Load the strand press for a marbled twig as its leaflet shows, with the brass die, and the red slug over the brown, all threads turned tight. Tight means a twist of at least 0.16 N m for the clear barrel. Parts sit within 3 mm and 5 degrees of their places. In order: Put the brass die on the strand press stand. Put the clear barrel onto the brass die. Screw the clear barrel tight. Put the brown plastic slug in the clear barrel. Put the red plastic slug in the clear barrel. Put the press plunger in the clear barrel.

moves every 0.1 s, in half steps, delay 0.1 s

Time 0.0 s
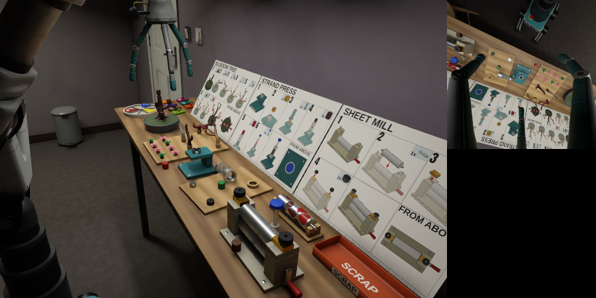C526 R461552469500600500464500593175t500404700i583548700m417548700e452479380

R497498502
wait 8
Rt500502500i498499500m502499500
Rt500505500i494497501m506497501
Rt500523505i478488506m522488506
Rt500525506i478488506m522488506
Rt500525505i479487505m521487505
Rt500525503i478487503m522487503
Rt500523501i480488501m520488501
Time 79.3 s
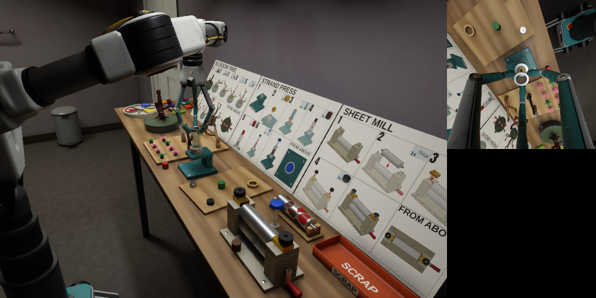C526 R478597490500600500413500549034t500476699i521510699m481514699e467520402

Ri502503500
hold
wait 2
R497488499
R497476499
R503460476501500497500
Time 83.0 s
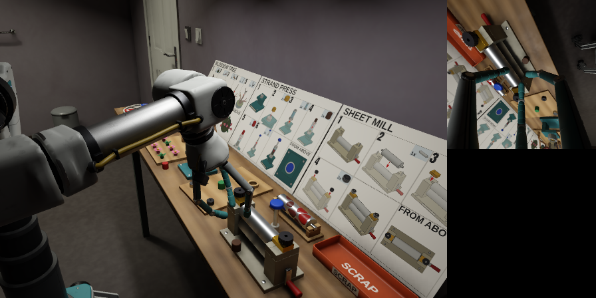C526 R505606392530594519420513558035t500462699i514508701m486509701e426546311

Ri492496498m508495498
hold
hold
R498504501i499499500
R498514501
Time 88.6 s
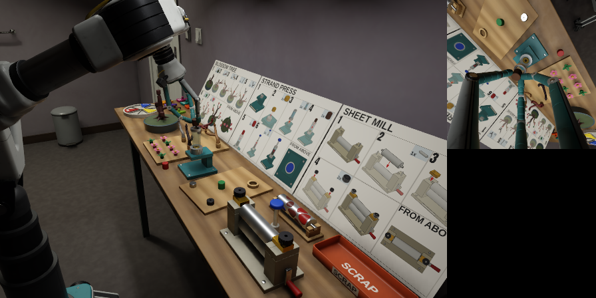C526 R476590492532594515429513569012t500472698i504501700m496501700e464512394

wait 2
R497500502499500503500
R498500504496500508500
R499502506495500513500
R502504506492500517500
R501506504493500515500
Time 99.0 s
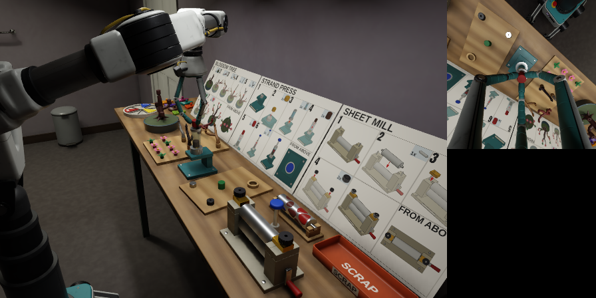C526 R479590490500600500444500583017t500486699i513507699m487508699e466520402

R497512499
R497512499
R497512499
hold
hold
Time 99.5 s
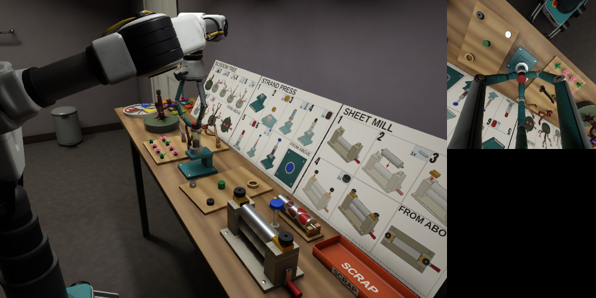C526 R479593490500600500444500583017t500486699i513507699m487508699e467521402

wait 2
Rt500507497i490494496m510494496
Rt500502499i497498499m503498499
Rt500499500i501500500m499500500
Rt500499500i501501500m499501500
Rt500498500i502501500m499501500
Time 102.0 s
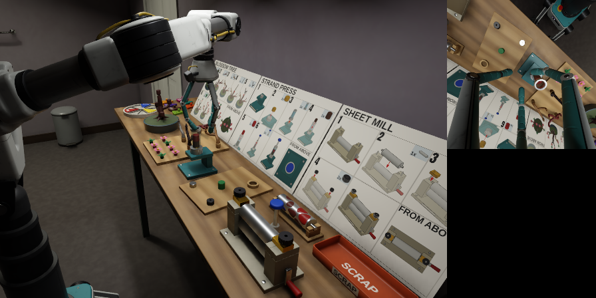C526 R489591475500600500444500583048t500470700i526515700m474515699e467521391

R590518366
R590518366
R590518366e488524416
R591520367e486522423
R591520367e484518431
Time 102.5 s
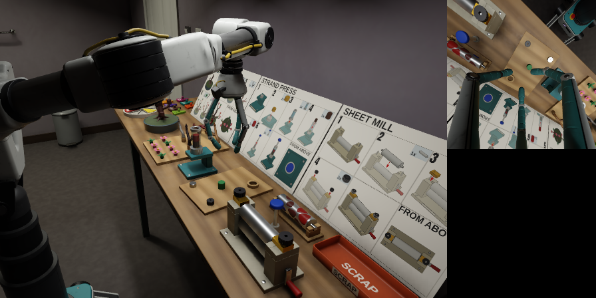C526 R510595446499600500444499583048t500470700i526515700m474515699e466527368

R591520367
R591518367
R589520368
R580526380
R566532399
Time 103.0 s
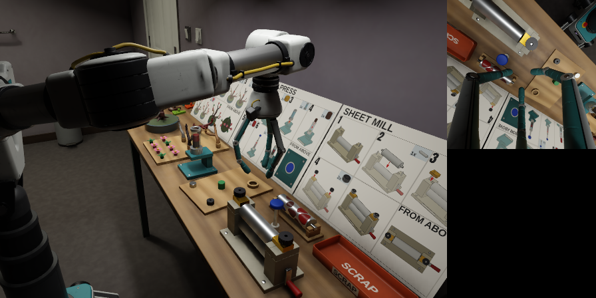C526 R526599422499600500444499583048t500470700i526515700m474515699e464531359

R544534433
R522532465
R506520488
hold
hold
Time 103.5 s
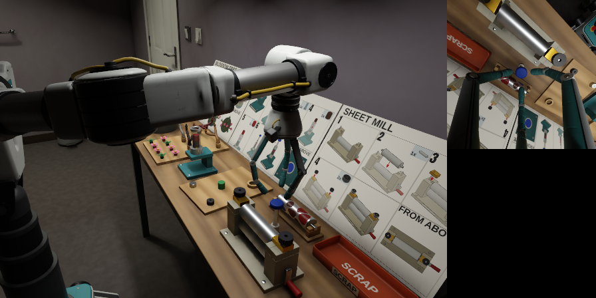C526 R534606411499600500444500583048t500470700i526515700m474515699e463535356

hold
hold
R497508499
R497518499
R497536499
R498546501
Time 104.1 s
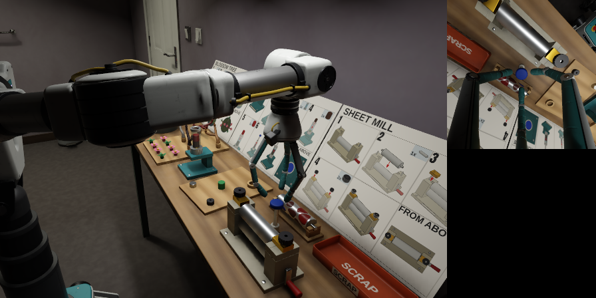C526 R534608411500600500444500583048t500470700i526515700m474515699e463535356

R497544502
R497532502
hold
hold
hold
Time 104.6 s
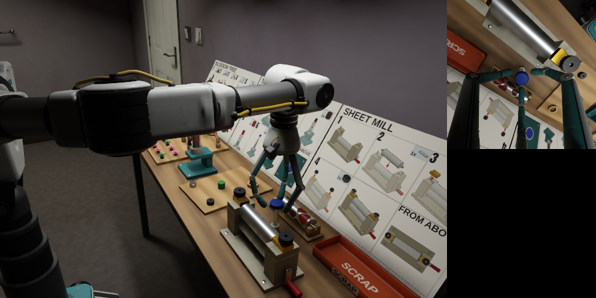C526 R534615411500600500444500583048t500470700i526515700m474515699e464539355

hold
Rt500503500i497498500m502498500
Rt500505500i496497500m504497500
Rt500505500i496497500
Rt500505500i496498500m504498500
Rt500505500i495498500m504498500
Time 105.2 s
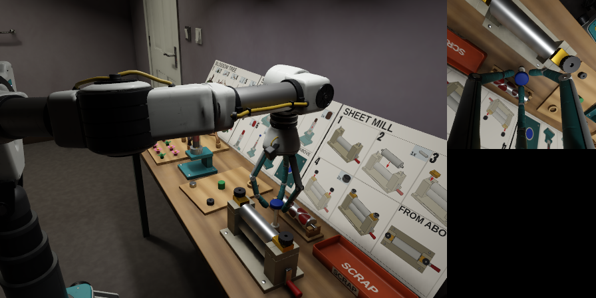C526 R534615411500600500444500583038t500475700i522512700m477513699e464539355

Rt500505500i495498500m504498500
Rt500505500i496498500m504498500
Rt500501500i496497500m504498500
Rt500504498i495497498m505497498
Rt500508497i490494496m510494496
Rt500512496i486492495m514492495
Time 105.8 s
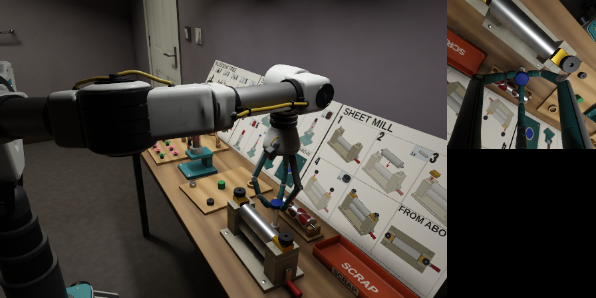C526 R534615411500600500444500583029t500480699i518510700m481511700e464539355

R497486502i486492495
R491470508
R472448536
R448432570
R427422601
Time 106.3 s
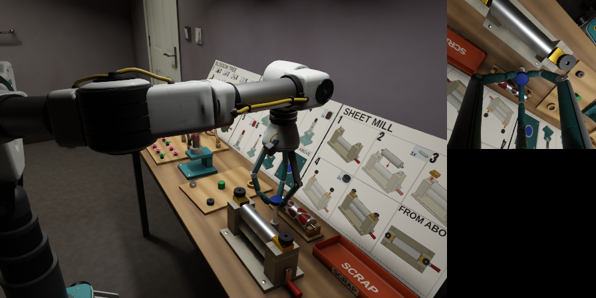C526 R533612412500600500444500583027t500481699i517510699m482511699e464537356

R415422619e506456540
R407422629
R405424633
R403424635
R403426635
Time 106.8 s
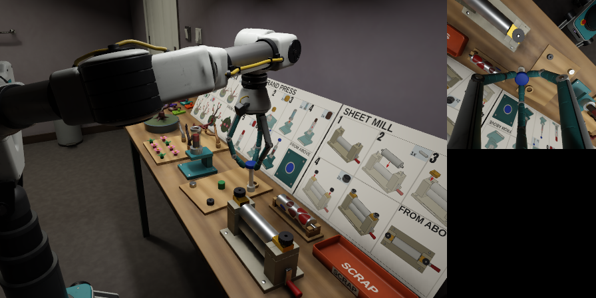C526 R518597435500600500444500583027t500481699i517510699m482511699e465529363

R404426632
R404426632
R402426633e500454592
R403426635
R403424635
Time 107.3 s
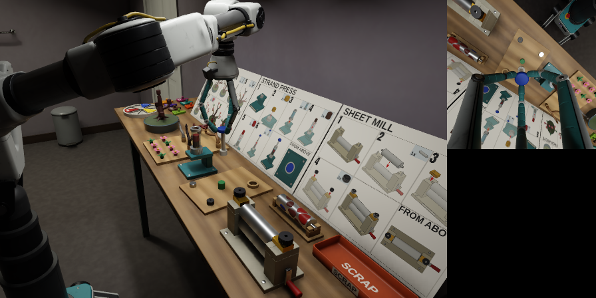C526 R497582464500600500444500583027t500481699i517510699m482511699e466518383

R405430631
R413448618
R425472600
R450496566
R473512535
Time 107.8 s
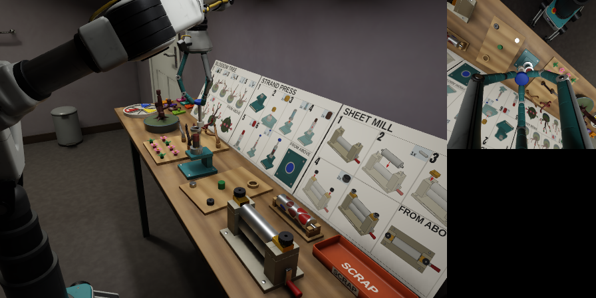C526 R482571486500600499444500583027t500481699i517510699m482511699e464512400

R489514512t500509497i486493495m514491495
hold
hold
hold
hold
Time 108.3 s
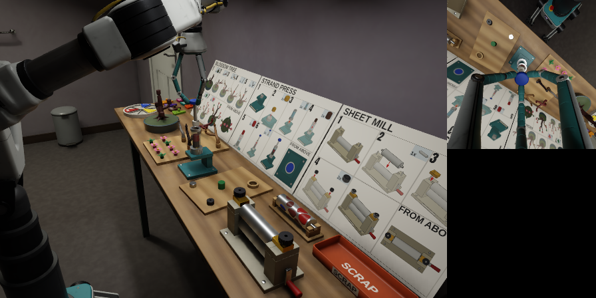C526 R479573490500600500444500583027t500481698i517510699m481510699e464513403

R497502502t500510497i487492495m514493495
R496506501503502501500
R494510499
R494510499
R496510501
R497512502
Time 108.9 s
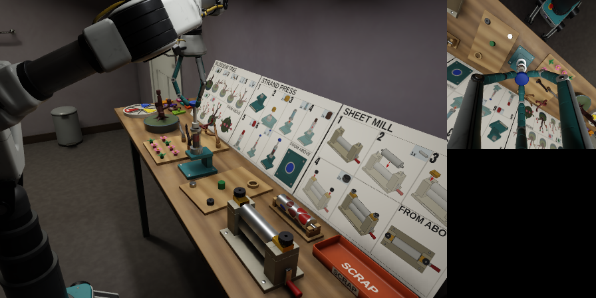C526 R478575490499600501445499583027t500481698i517510699m482511699e464514402

R498512501499500498500
R498514501
R497512499
R496514501
R497512502
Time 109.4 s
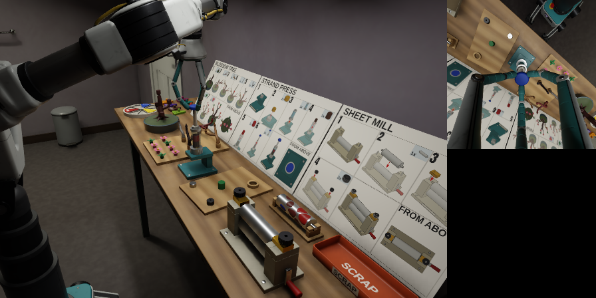C526 R478578490500600501445499583027t500481698i517510699m482511699e465515402

R497514502499500498500
R497512502
R496512501
R497508499
hold
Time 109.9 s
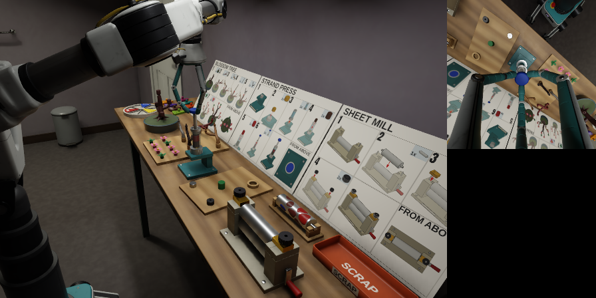C526 R478581490501600500445500583027t500481698i517510699m482511699e465516402

hold
R497500502
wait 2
Rt500506499i493496498m507496498
Rt500501500i499500500m501500500
Rt500499500i501500500m499500500
Rt500498500i501501500m499501500
Rt500498500i502501500m498501500
Rt500498500i502501500m498501500
Rt500492500i507504500m493504500
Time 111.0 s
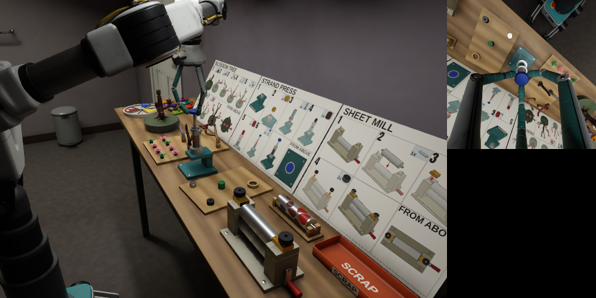C526 R478582490501600500445500583033t500478699i520511699m479512699e465516402

Rt500486500i512507500m489506500
Rt500483500i514508500m486508500
Rm491505500
hold
Ri502501500
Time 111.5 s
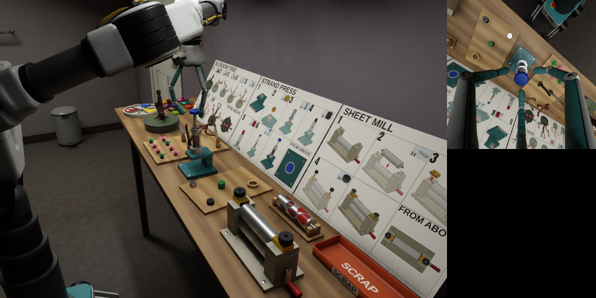C526 R478582490501600500445500583066t500461699i534520699m465520699e465516402

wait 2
R497492499
R497482499
R495462496
R489434491
R479418473
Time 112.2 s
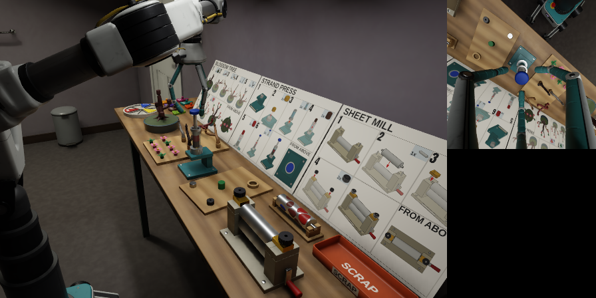C526 R478580490501600500445500583069t500459699i535520699m465520699e465515402

R465422449
R459442436
R463464443
R473482460
hold
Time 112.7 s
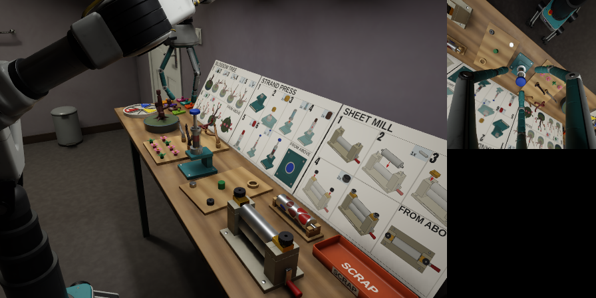C526 R473567481501600501445500583069t500459699i535520699m465520699e463510393

hold
hold
hold
hold
hold
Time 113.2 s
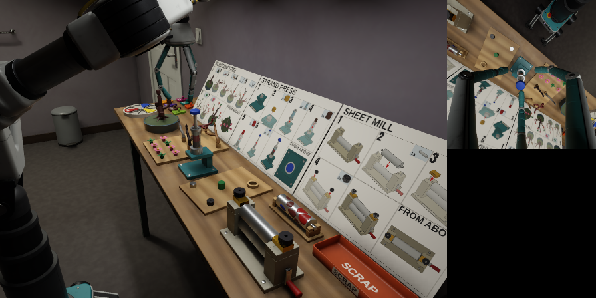C526 R472566478501600500445500583069t500459699i535520699m465520699e462509391

hold
hold
hold
hold
hold
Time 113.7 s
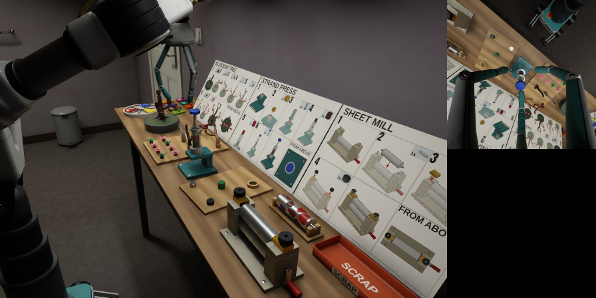C526 R472566478501600500445500583069t500459699i535520699m465520699e462509391

done
